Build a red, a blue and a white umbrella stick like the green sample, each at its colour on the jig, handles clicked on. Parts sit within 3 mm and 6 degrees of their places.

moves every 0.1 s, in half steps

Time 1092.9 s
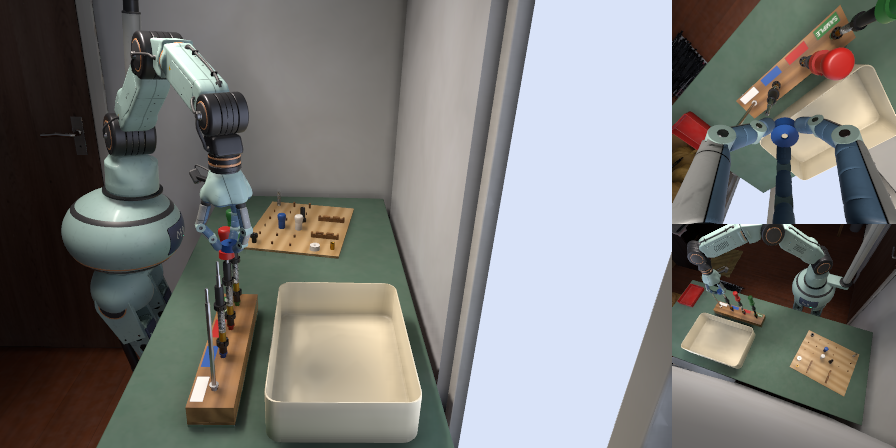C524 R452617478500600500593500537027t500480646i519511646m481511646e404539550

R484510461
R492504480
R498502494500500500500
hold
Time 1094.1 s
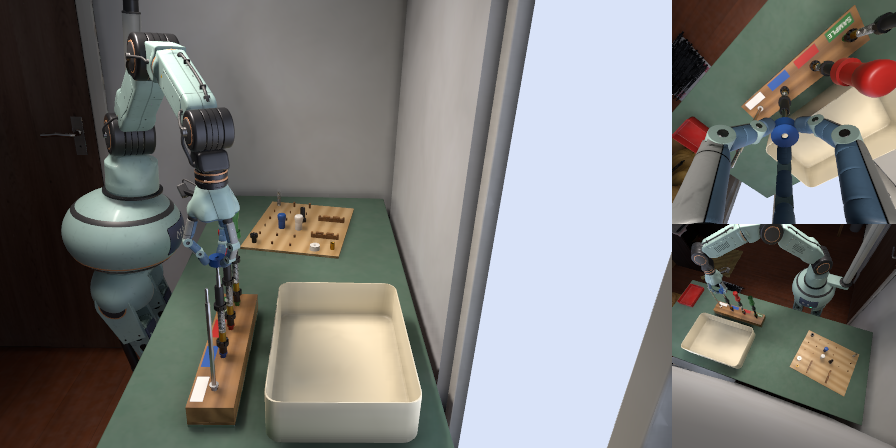C524 R447623477500600500593500537027t500480646i520511646m481511646e402540548

R500520500
R500522500
R500526500
R500528500
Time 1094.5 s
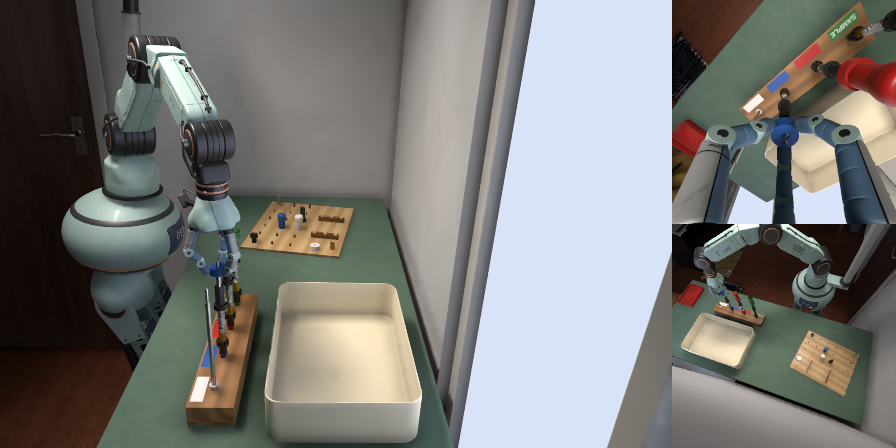C524 R447629477500600500593500537027t500480646i520511646m481511646e403541547

R500526500
R500516500
hold
hold
Rt500505498i492497497m507495497
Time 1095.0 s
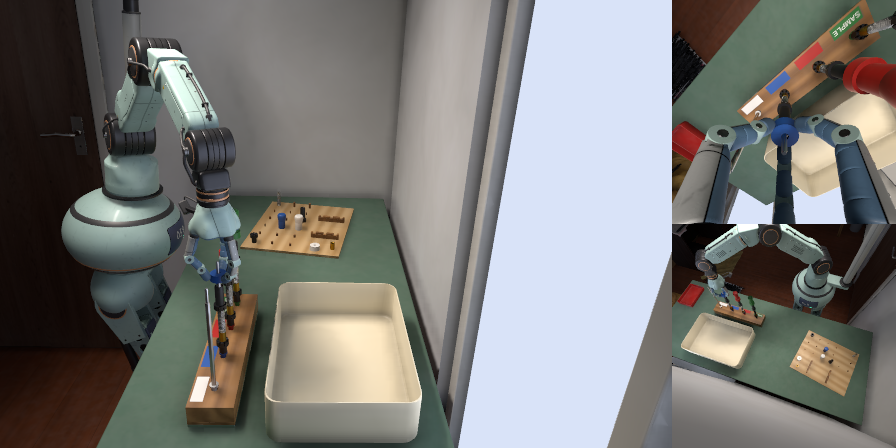C524 R447632477500600500593500537027t500480646i520511646m481511646e404542547

Rt500502499i497499499m502498499
Rt500499500i501500500m499501500
Rt500497500i503501500m498502500
Rt500495500i504502500m496503500
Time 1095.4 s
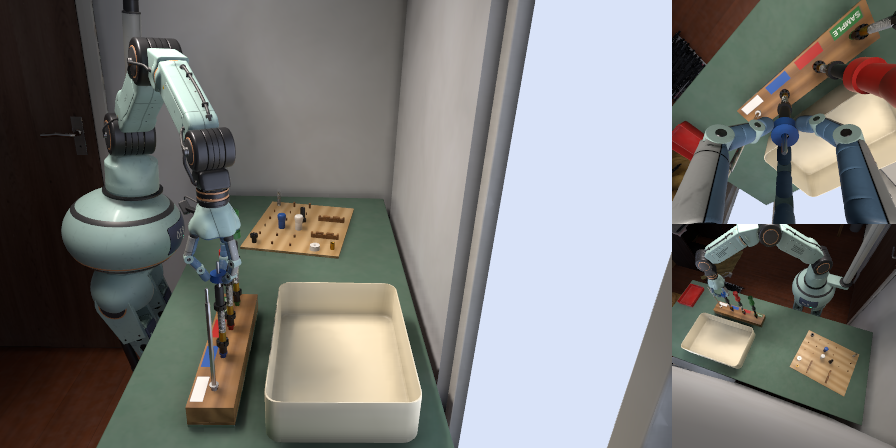C524 R447632477500600500593500537032t500477646i522512646m479512646e404542547

Rt500493500i505503500m495503500
Ri503502500m496502500
hold
R500498500
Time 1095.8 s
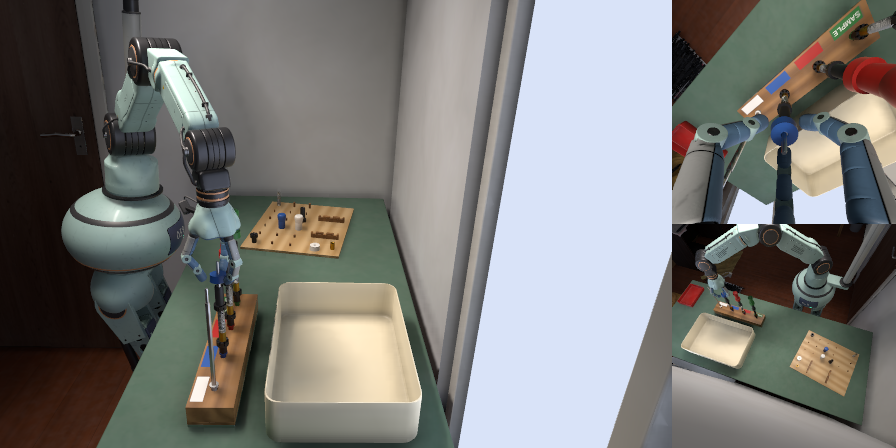C524 R447632477500600500593500537042t500471646i525514646m475515646e404542547

R500484500
R501464502
R500442511
R500430526500502500500
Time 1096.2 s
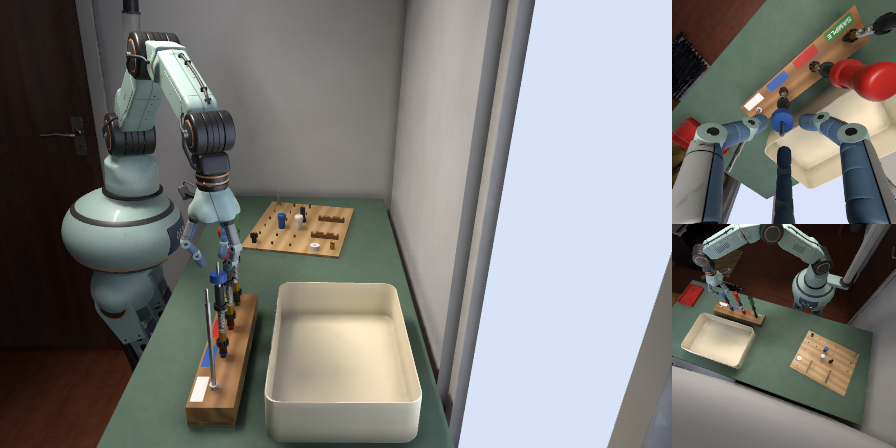C524 R448622478500600500593500537042t500471646i525514646m475515646e402539549

R502430553
R504440580500504500500
R504448595
R503454598500504500500
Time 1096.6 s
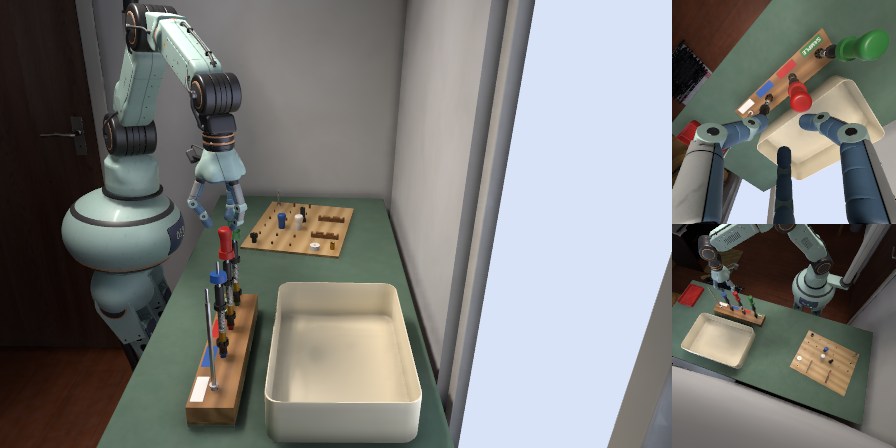C524 R448611493500600499594500535042t500471646i525514646m475515646e399526562

R504464602503504501500
R506476605503504501500
R506492605503504501500
R505504608502504499500
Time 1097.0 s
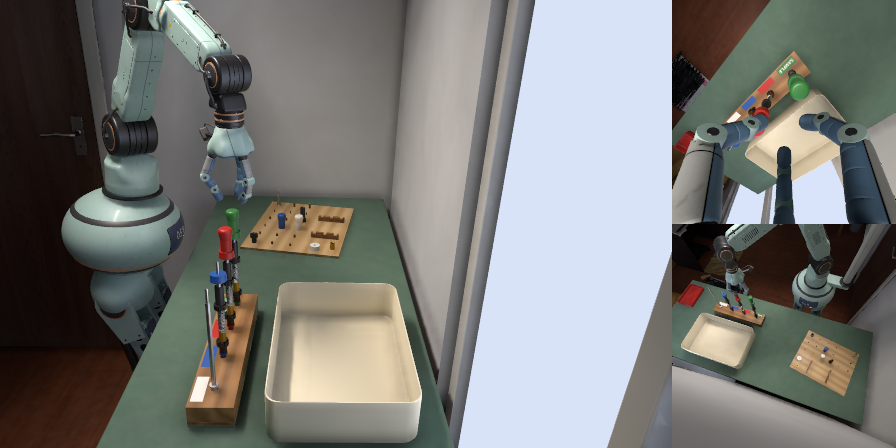C524 R449606519500600499595500531042t500471646i525514646m475515646e393516578

R506512605500504500500
R506518605501504502500
R506520605503504501500
R504522606502504499500
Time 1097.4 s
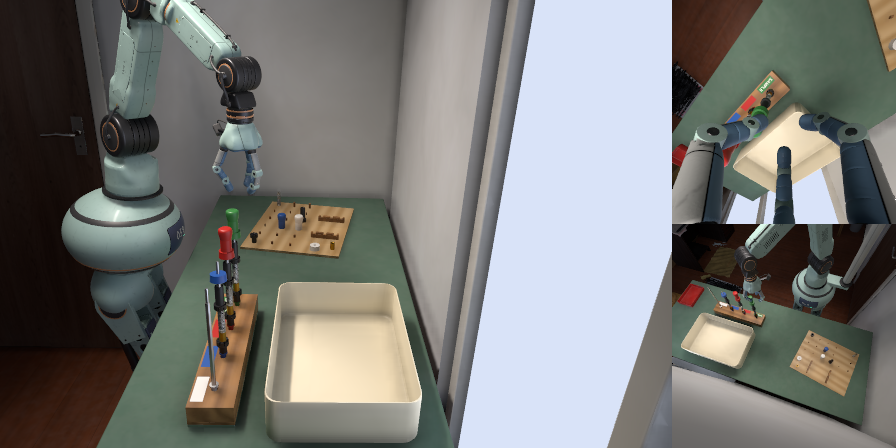C524 R450609540500600499596501529042t500471646i525514646m475515646e388511591

R503524604502504499500
R506526605502504499500
R508528605502504499500
R507532603
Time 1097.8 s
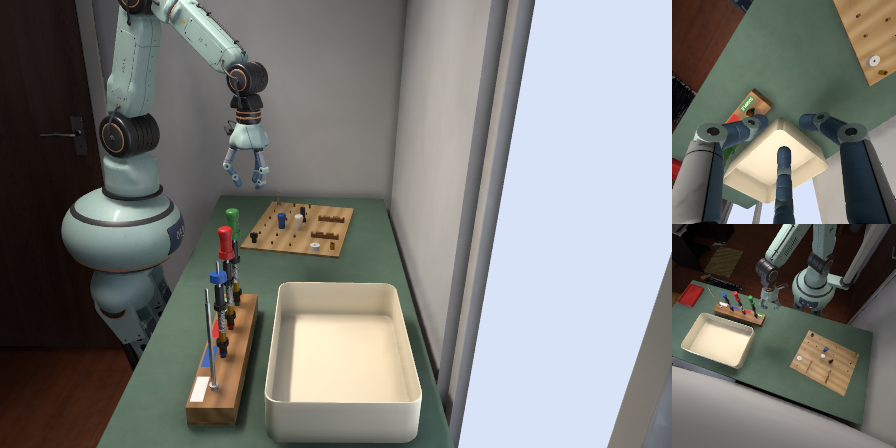C524 R451615563500600498597500526042t500471646i525514646m475515646e384509599

R506536601502504499500
R506538601
R507542598502504499500
R509546598
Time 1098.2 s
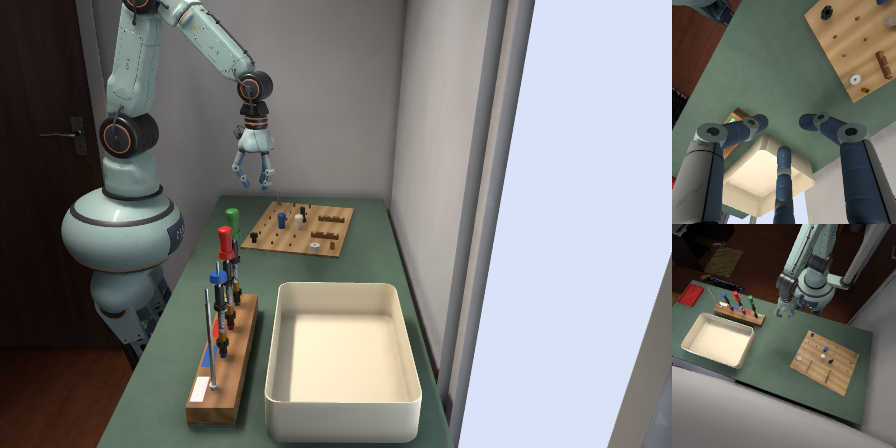C524 R452625588500600498597500522042t500471646i525514646m475515646e384508603

R508550596504504499500
R508552594504504499500
R508554594502504499500
R509556591
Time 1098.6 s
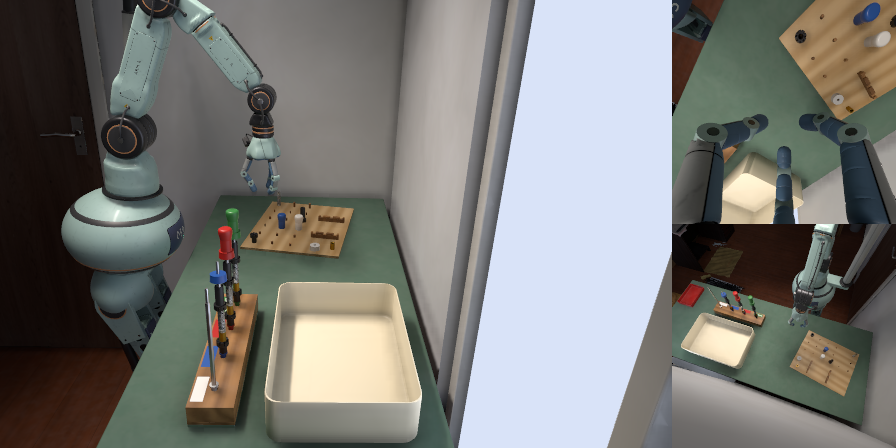C524 R453635606500600498598500520042t500471646i525514646m475515646e391510607

R510558593502502499500
R510558593502504499500
R511558592
R511558591504502499500
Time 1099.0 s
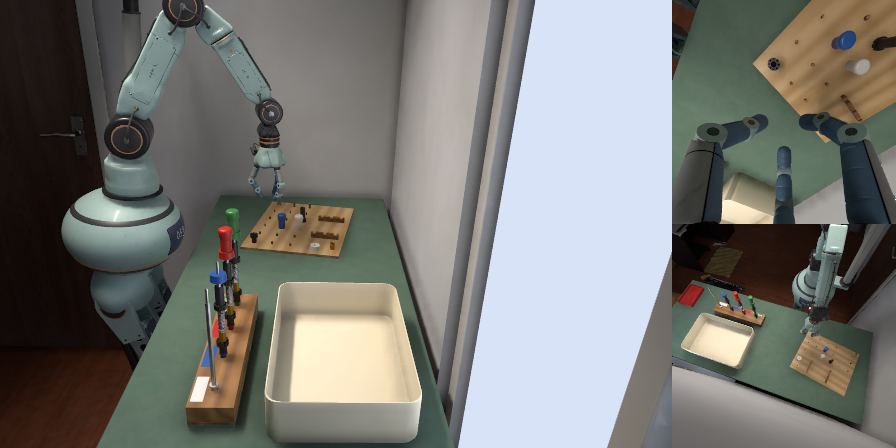C524 R455649629500600498598500517042t500471646i525514646m475515646e403516615

R511560591
R511560591503502501500
R513560592
R513562590
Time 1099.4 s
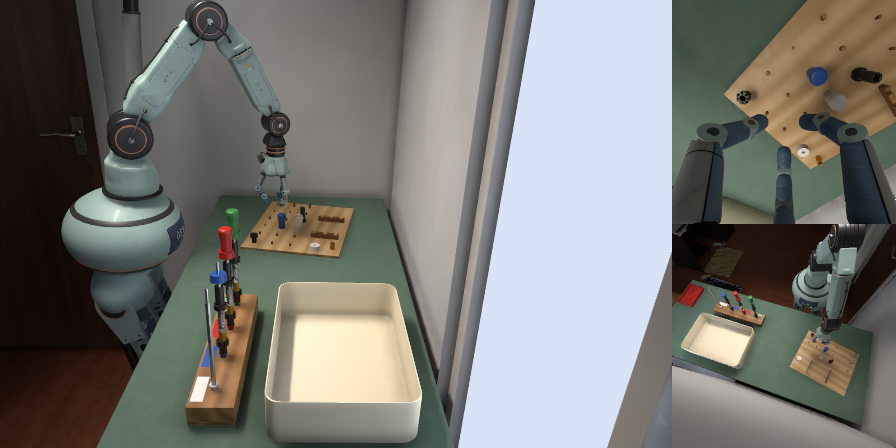C524 R457662649499600499599501516042t500471646i525514646m475515646e414525627

R512558584
R511550571
R509538555
R507526538
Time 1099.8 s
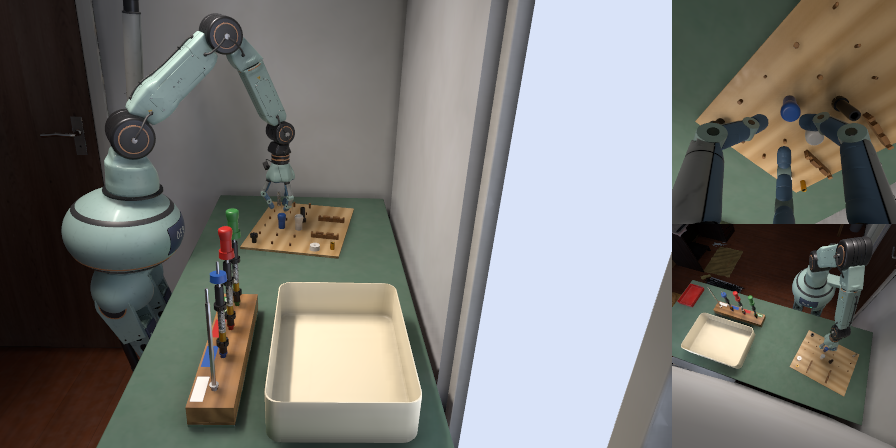C524 R459672663499600499599501516042t500471646i525514646m475515646e421534638

R503514518
hold
R500500500
hold
R501502502
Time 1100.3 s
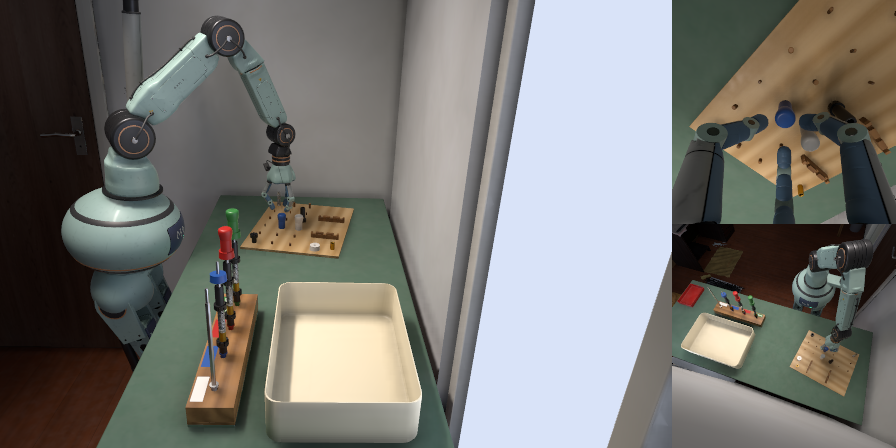C524 R459673665500600499599500516042t500471646i525514646m475515646e422536640

R499516503502502499500t500503499i495498499m504497499
R497532503t500499500i500501500m499500500
R499544503t500503499i496498499m503498499
R501548502t500499501i502501501m499501501
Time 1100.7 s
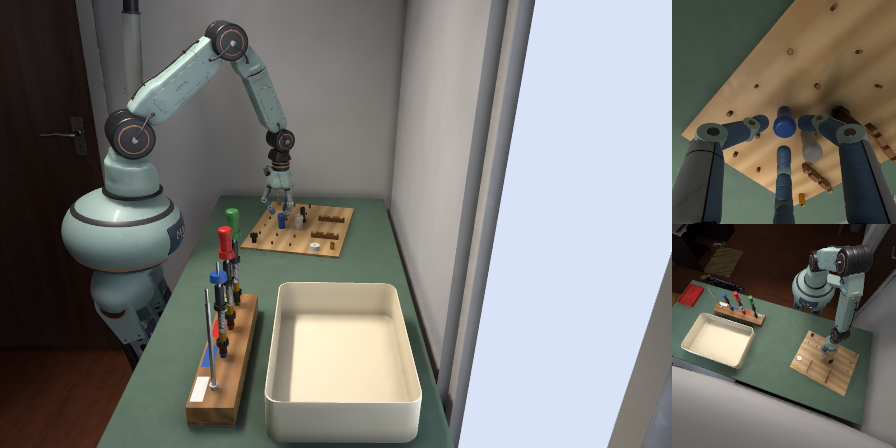C524 R459679665500600500599500515039t500472646i523513646m476514646e425540642

R501546502
R500538500
R500522500
hold
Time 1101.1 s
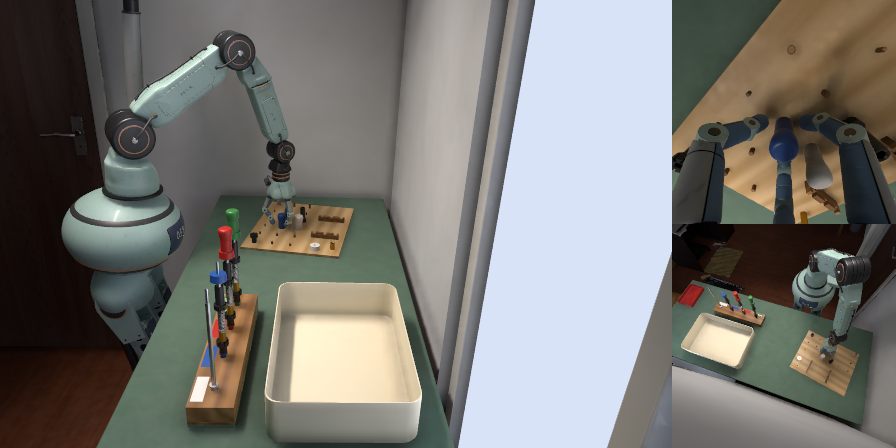C524 R459687666500600500599500515041t500471647i524514647m475514647e428546644

hold
Rt500505500i496497500m504497500
hold
Rt500505500i495497500m504497500
Rt500505500i495498500m505498500
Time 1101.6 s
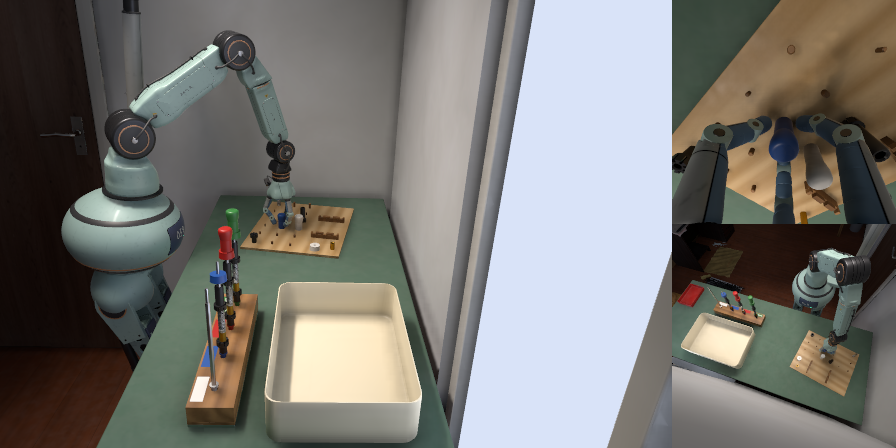C524 R459687666500600500599500515032t500476647i521512647m479512647e428545644

Rt500505500i495498500m505498500
Rt500505500i495498500m505498500
Rt500505500i495497500m504497500
Rt500505500i495497500m504497500
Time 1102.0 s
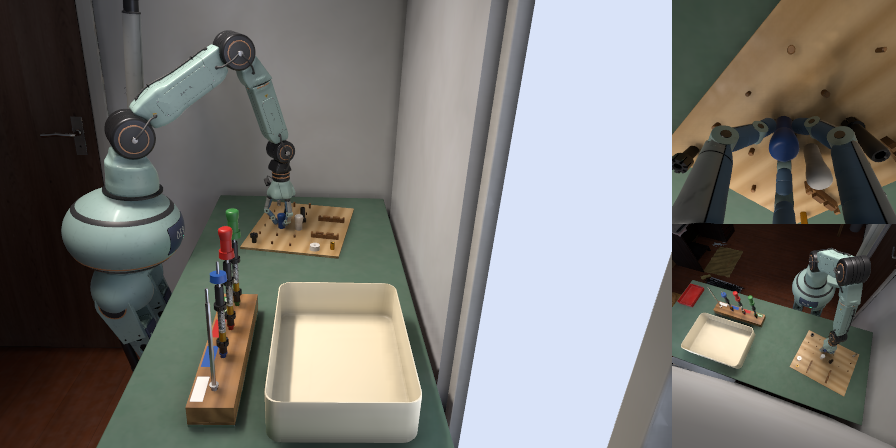C524 R459687666500600500599500515022t500482647i516509647m483510647e428545644

Rt500501499i499499499m501499499
Rt500511494i486492492m514492492
Rt500521487i474485481m526485481
Rt500528483i467481473m533481473
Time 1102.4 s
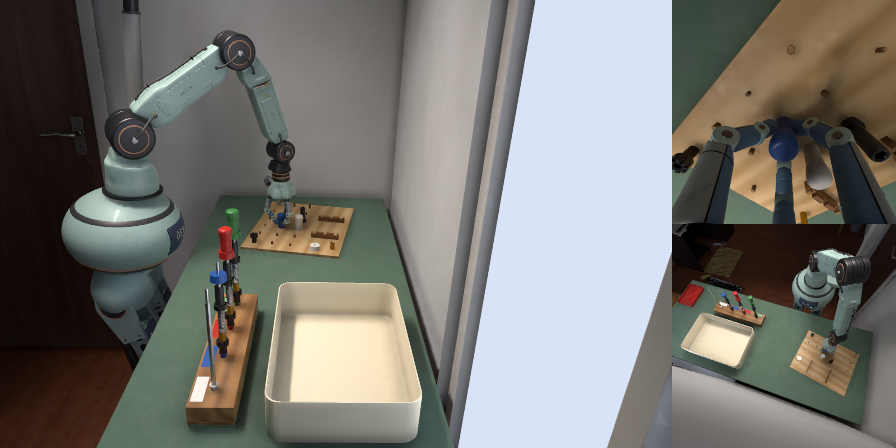C524 R459687666500600500599500515018t500483646i514509646m485509646e428545644

Rm532481475
Rt500526484i470480475
Rm531481476
hold
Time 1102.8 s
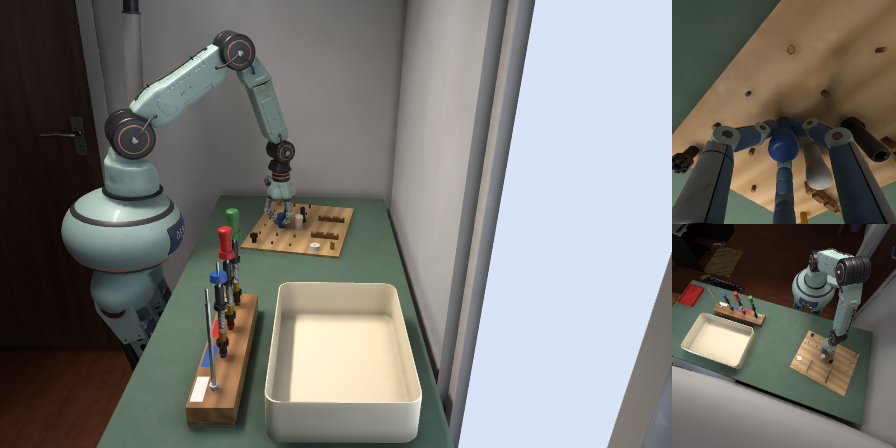C524 R459687666500600500599500515016t500484646i513509646m486509645e428545644

hold
R500484500
R500464500
R499442496
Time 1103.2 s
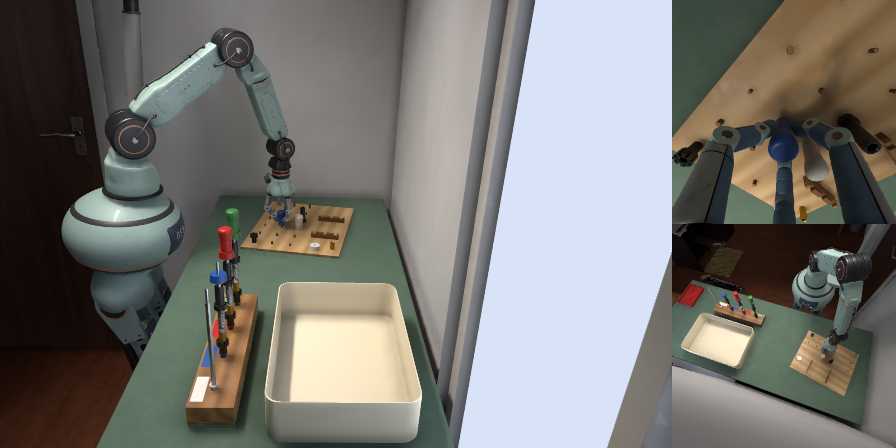C524 R459683666500600500599500515016t500484646i513509646m486509645e427543643

R501426491
R504416473
R506416450500498500500
R508426430
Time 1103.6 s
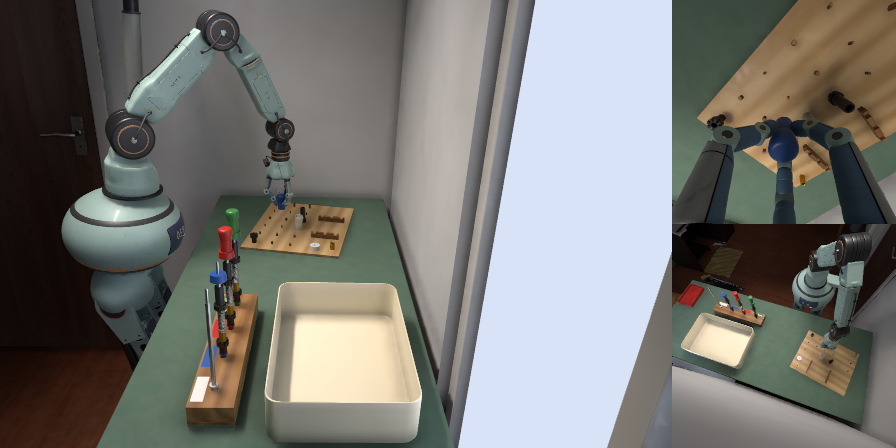C524 R459665660501600501599499516016t500484646i513509646m486509645e418530635

R510436418498498501500
R510442414
R512442411498498501500
R510444412
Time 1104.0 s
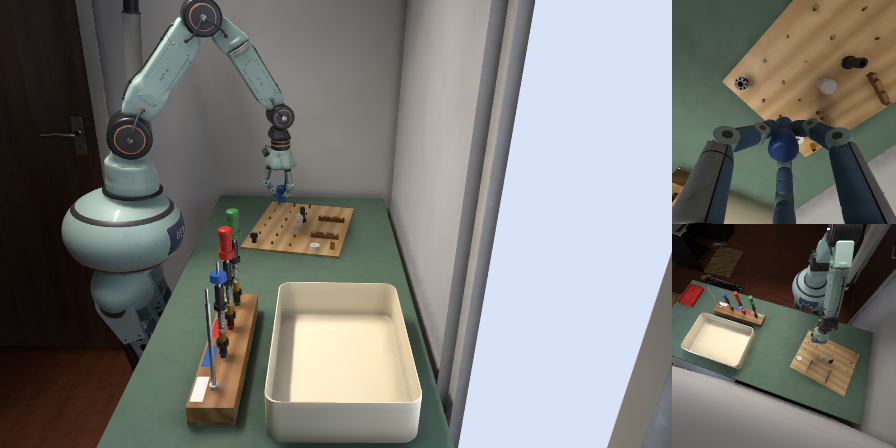C524 R462652641501600501598499518016t500484646i513509646m486509645e410521622

R510444412498498501500
R511444409
R512444411498498501500
R511446409
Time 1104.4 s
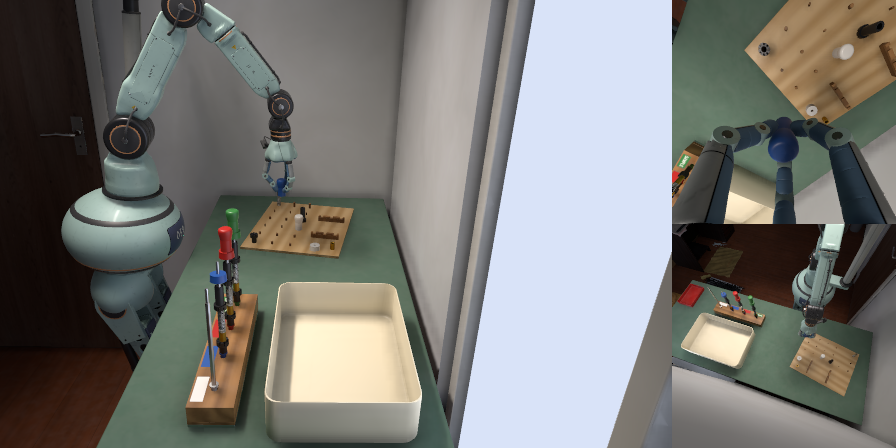C524 R464639621501600501598499519016t500484646i513509646m486509645e402515612

R511450409498498501500i470479475m530481477
R512452407498496501500
R511456405498496501500
R512458400498496501500
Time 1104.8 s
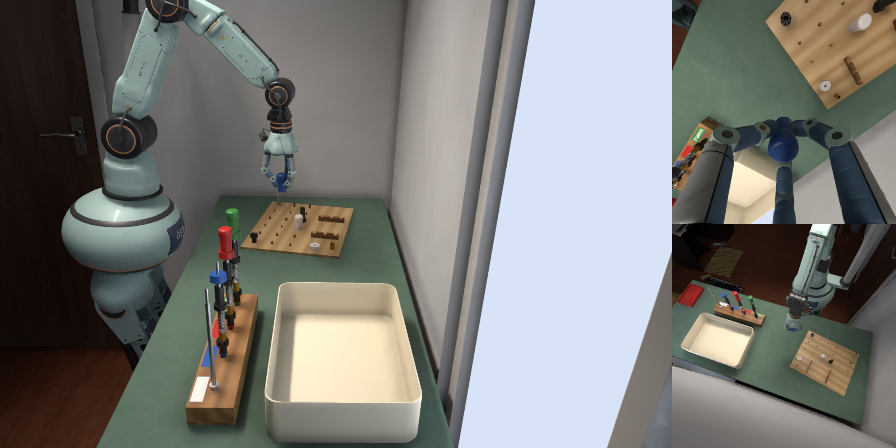C524 R466630604501600501598499521016t500484646i513508646m486509645e397513605

R512464400496494501500
R510468401496494501500
R509470399498494501500
R507474396498494501500
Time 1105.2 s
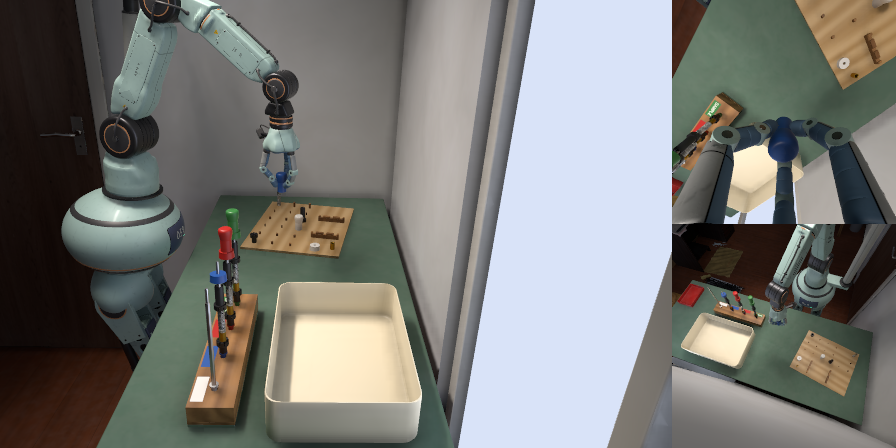C524 R468621582500600501597500525016t500484646i513508646m486509645e397513599

R506478398498494501500
R504478397
R502478398498496501500i471479475m529480477
R499480397497494499500
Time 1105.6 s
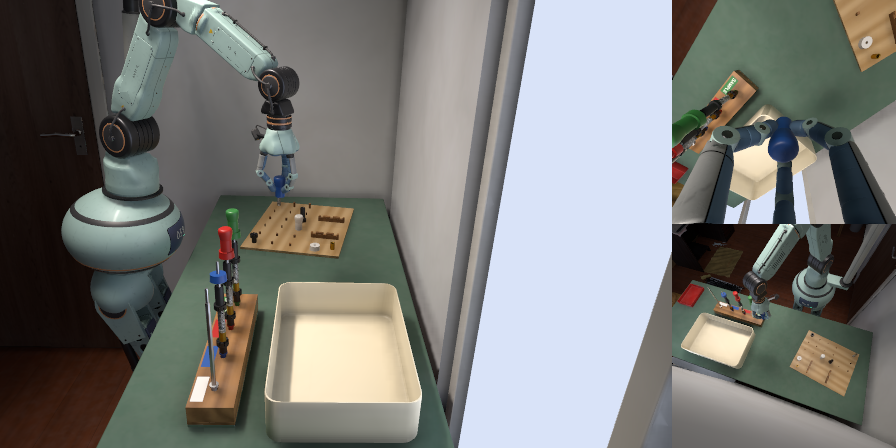C524 R470616559500600501596500529016t500484646i513508646m486509645e400515591

R497484398497494499500
R495486396498496501500
R494486395498496501500
R490490396500496500500
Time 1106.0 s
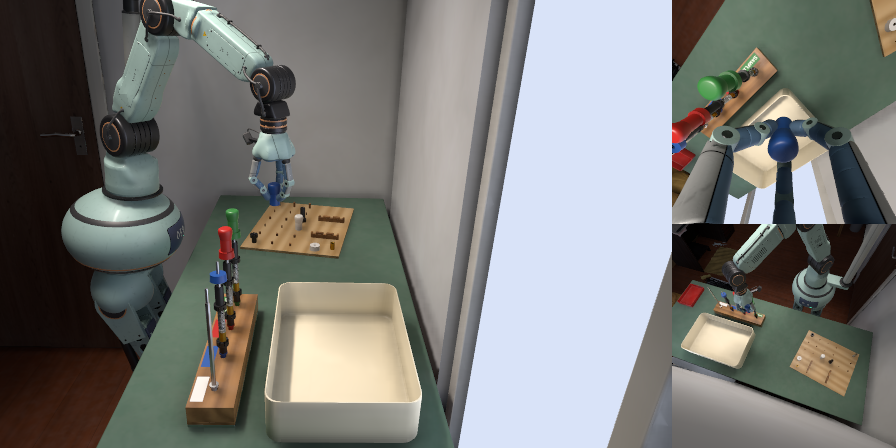C524 R469612533500600500594500533016t500484646i513508646m486508645e403520581

R484494396500496500500
R478498397
R474500398498498501500
R468504401
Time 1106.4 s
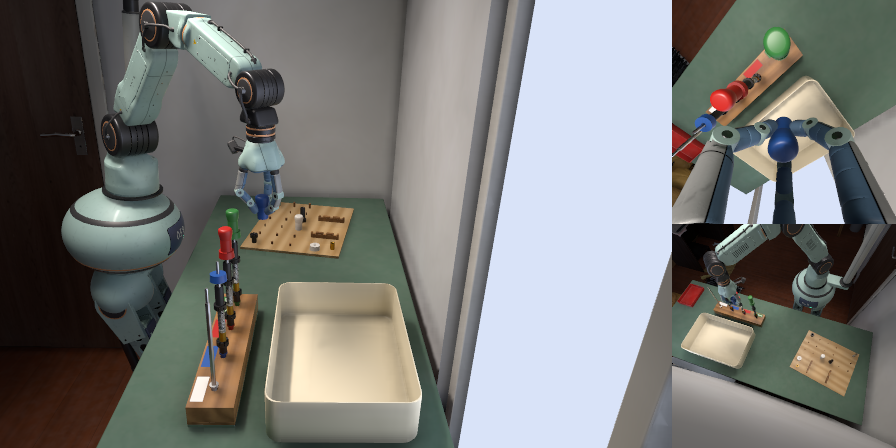C524 R465611510500600501593500536016t500484646i513508646m486508645e405526569

R465508402497498499500
R461512404
R460512406
R463512414
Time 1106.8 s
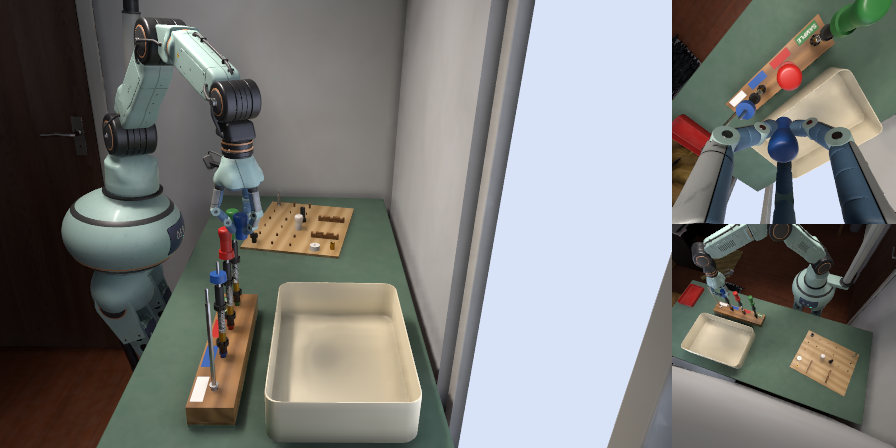C524 R456613489500600500593499537016t500484646i513508646m486508645e404534556

R467512425
R474508441
R484504461
R493504481
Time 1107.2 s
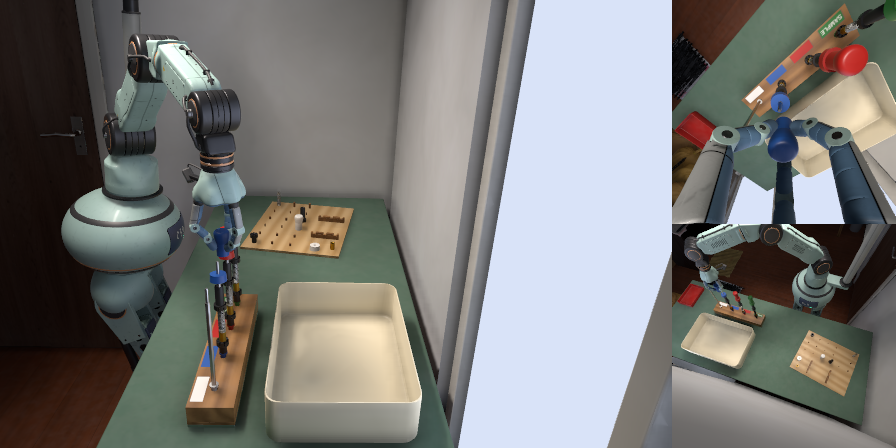C524 R451615475501600500593499537016t500484646i513508646m486508645e403541547

R498502494
Rt500527483i471478475
hold
hold
R497502503501498502500
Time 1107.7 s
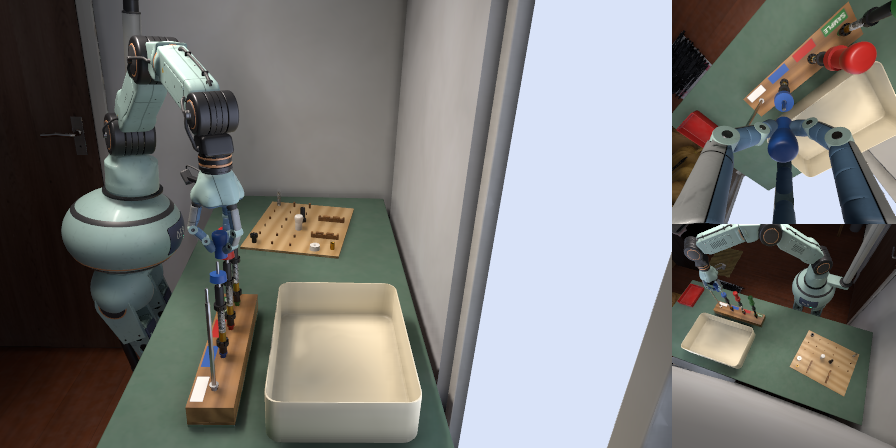C524 R450615475501600500593500537016t500484646i513508646m486508645e403542547

R494506507
R494506507501500502500
R493506505
R493506505501500504500
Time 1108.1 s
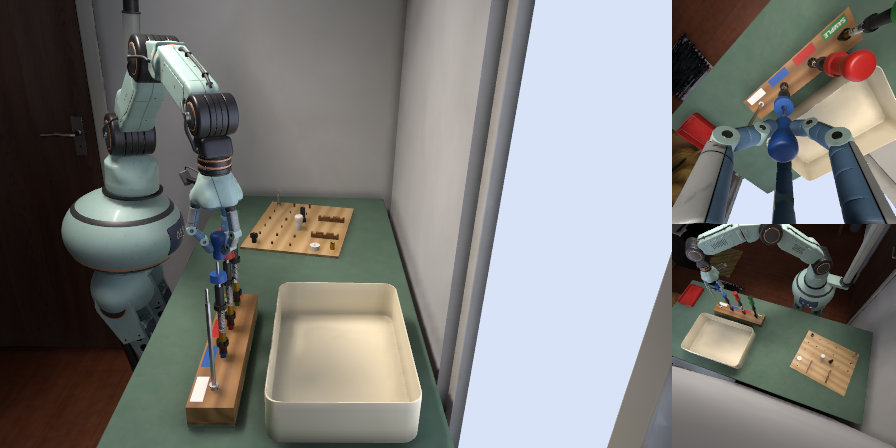C524 R449617476499600500593501537016t500484646i513508646m486508645e403541548

R491506506
R494508507
R497508503501500502500
R498510501
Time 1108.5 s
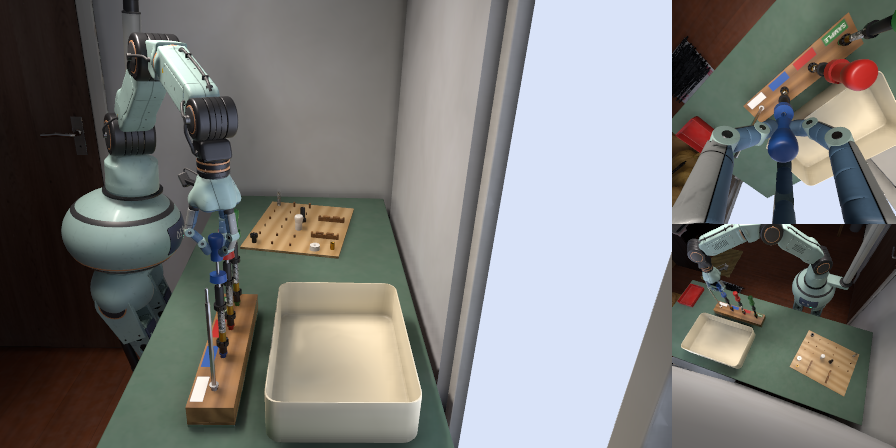C524 R448618477497600501593502537016t500484646i513508646m486508645e403540548

R500512500
R500510500
R500510500
R500512500
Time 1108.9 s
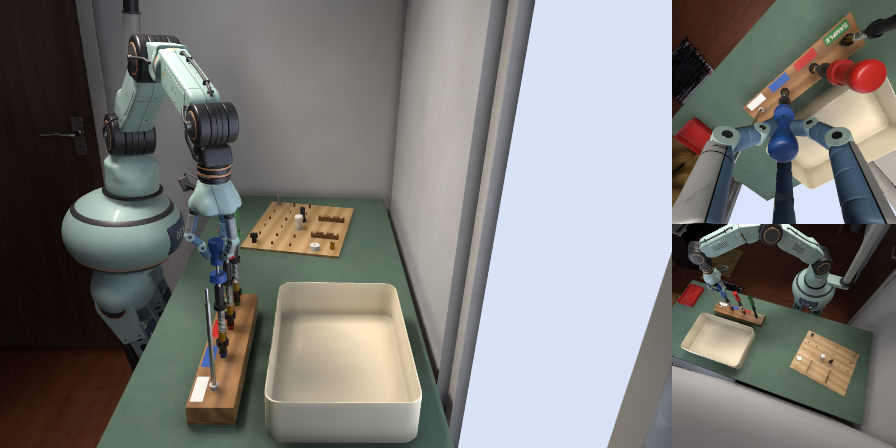C524 R448620477497600501593502537016t500484646i513508646m486508645e403541548

R500512500m528480478
R500510500
R500510500
R500512500
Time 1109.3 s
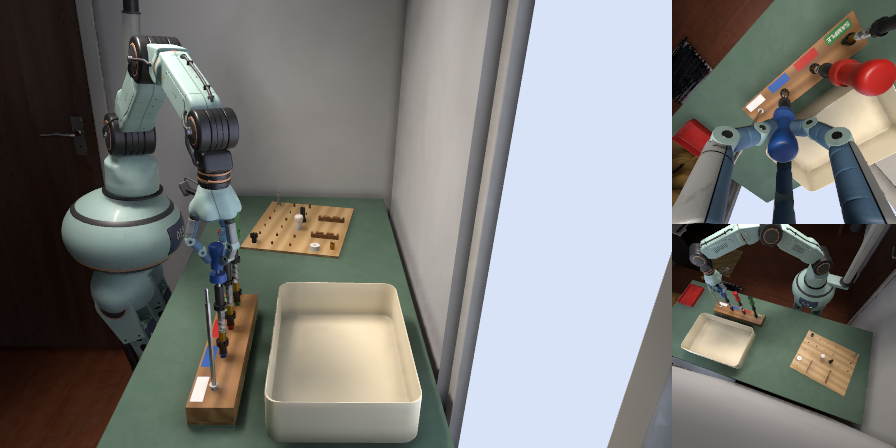C524 R448623477497600501593502537016t500484646i513508646m486508645e404541547

R500512500
R500512500
R500512500
R500510500
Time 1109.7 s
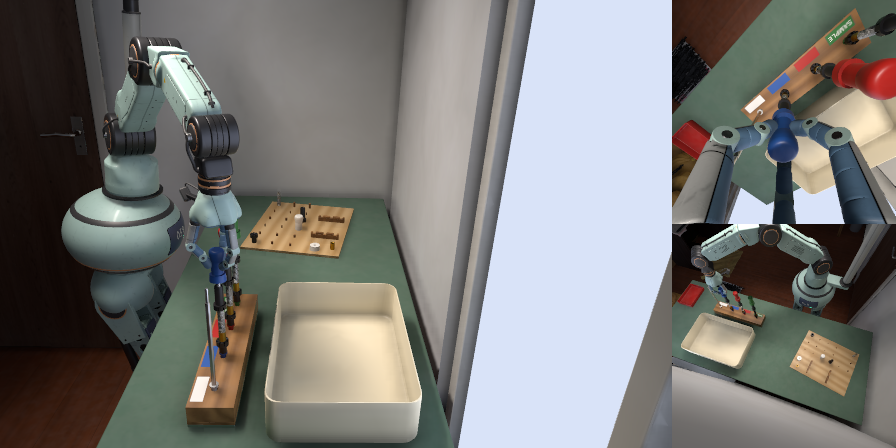C524 R448626477497600501593502537016t500484646i513508646m486508645e404542547

R500510500
R500512500
hold
R500508500500500500500
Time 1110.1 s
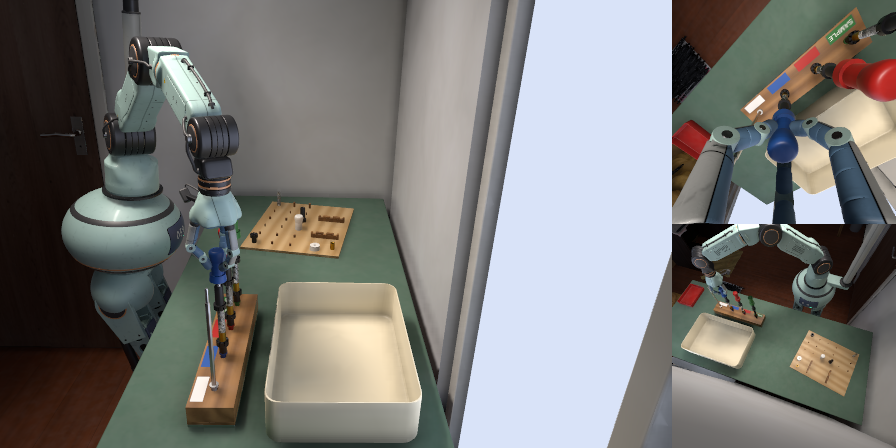C524 R448626477497600501593502537016t500484646i513508645m486508645e404542547

R502502499
R502498499
R500494500
R500490500
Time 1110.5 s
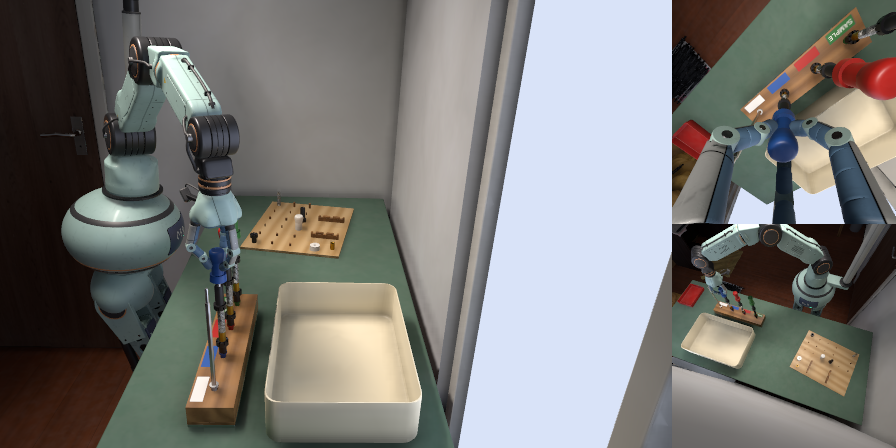C524 R448626477497600501593502537016t500484646i513508645m486508645e404542547

R500488500
R500492500
hold
hold
hold
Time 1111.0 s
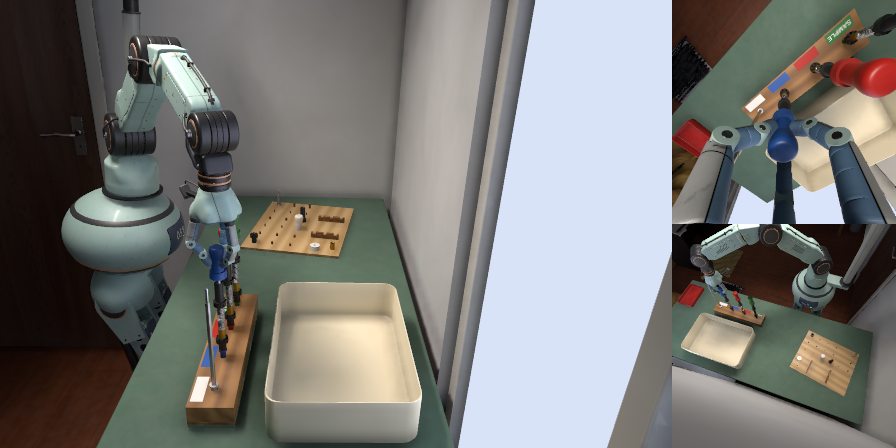C524 R448624477497600501593502537016t500484646i513508645m486508645e404541547

hold
Ri472478475m528480478
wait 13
R498506501
R498512501
hold
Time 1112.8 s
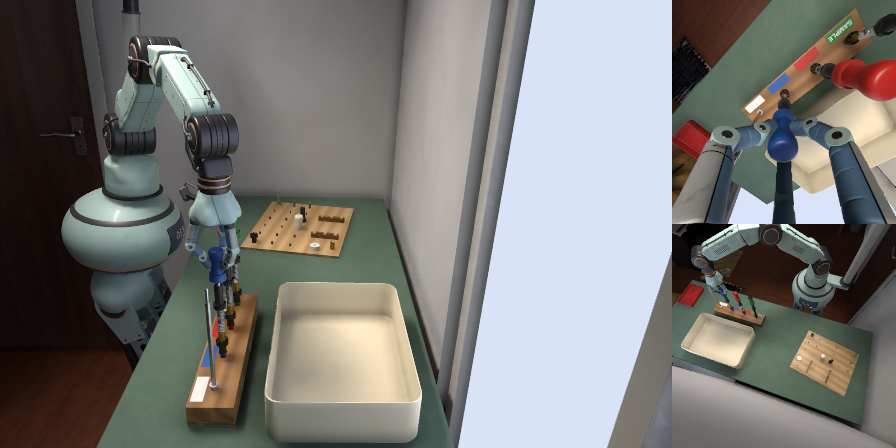C524 R448626477497600501593502537016t500484646i513508645m486508645e404542547

R499502498
hold
hold
Rt500528482i472478476m527480479
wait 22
Ri473477476
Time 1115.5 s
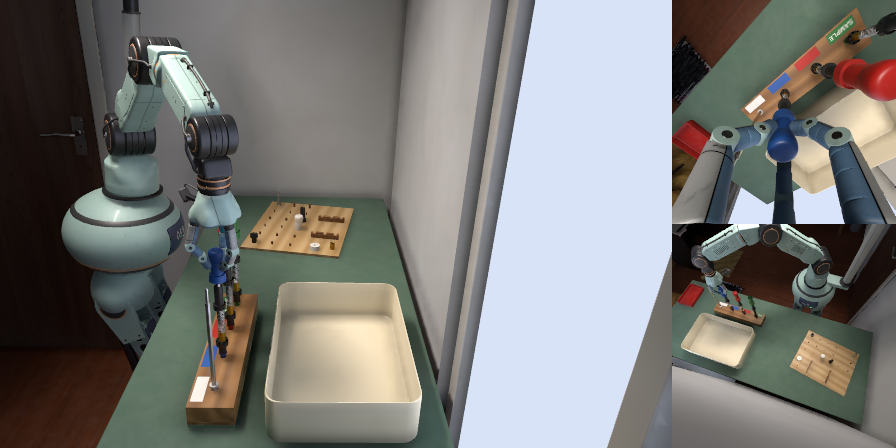C524 R447626477497600501593502537016t500484646i513508645m486508645e404542547

hold
hold
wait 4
Rt500521488i479485485m519485487
Rt500506497i494495497m506495497
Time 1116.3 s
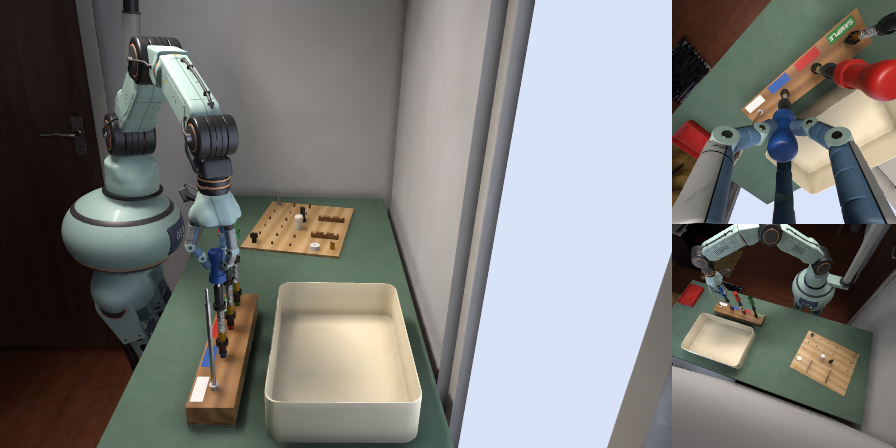C524 R447626477497600501593502537016t500483646i513508646m486508645e404542547

Rt500499500i501500500m499501500
Rt500497500i503501500m498502500
Rt500495500i505503500m496503500
Rt500490500i510505500m491505500
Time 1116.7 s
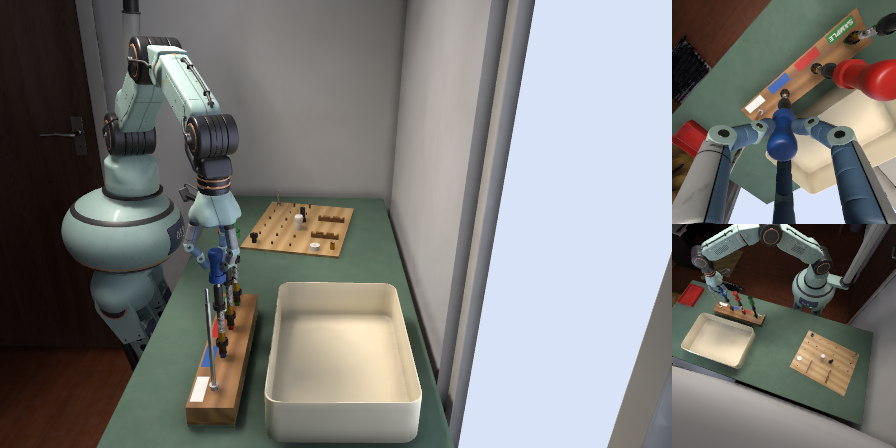C524 R447626477497600501593502537023t500480646i516509646m484510646e404542547

Rt500492500i509505500
Ri506503500
Rt500499500
Rm499500501
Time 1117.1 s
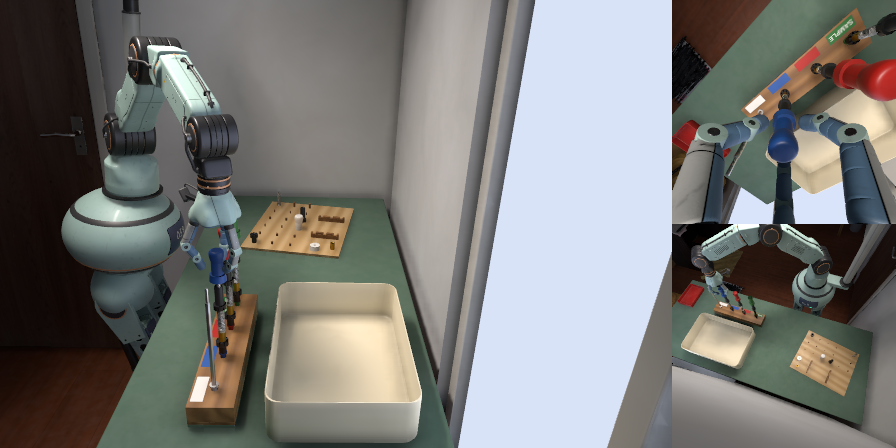C524 R447626477497600501593502537040t500472646i524514646m476514646e404542547

R500496500i500500501
R500482500
R501462502
R500440504
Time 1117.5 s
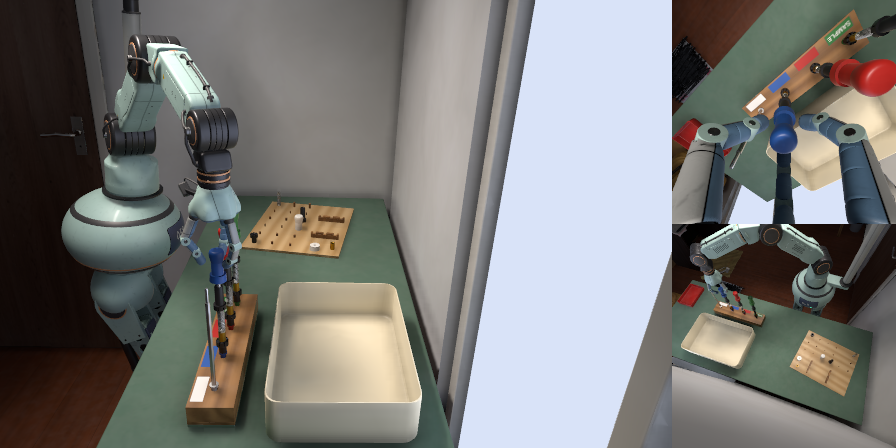C524 R448622477497600501593502537041t500472646i524514647m475514647e403541548

R500422511
R500420537499496498500
R499434567499494496500
R499458593499496496500
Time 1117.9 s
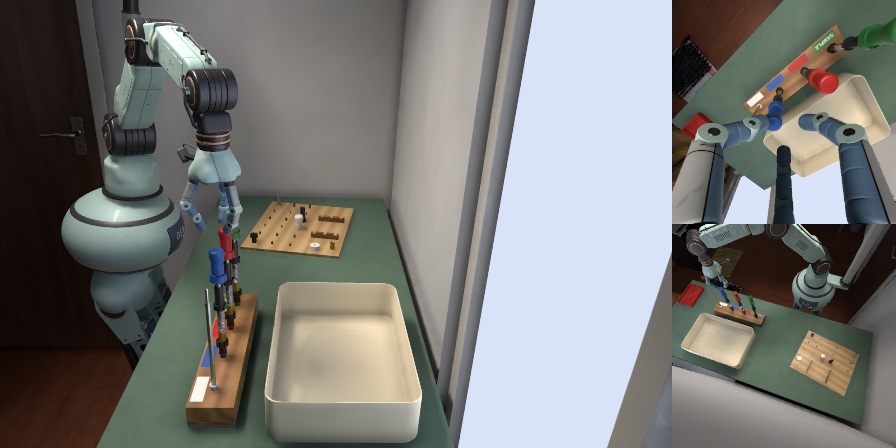C524 R447606485499600500592501539040t500472646i524514647m475514647e400531556

R501486603499496498500
R500504608
R500512606503498501500
R498512608503496501500
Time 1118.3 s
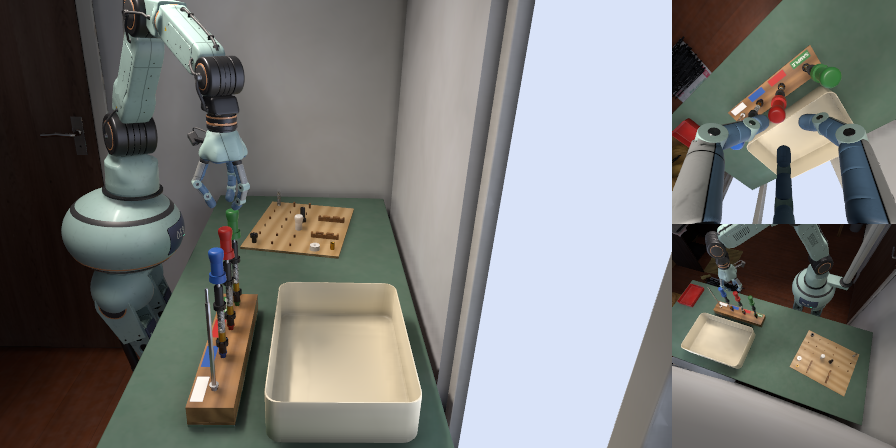C524 R447605508500600499591501541040t500472646i524514647m475514647e394519573

R498512608
R500512606502498499500
R500512606502498499500
R500512606
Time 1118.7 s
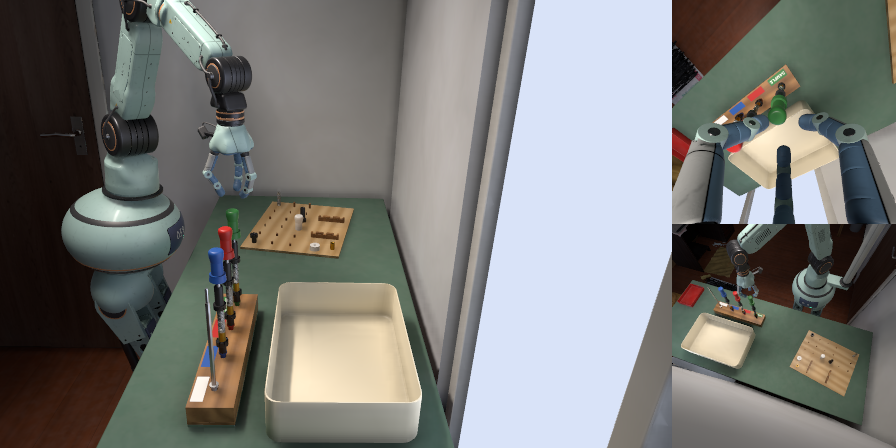C524 R447608532500600499590500543040t500472646i524514647m475514647e388512588

R500512606503498501500
R500514606502496499500
R498516608
R497518605503498501500
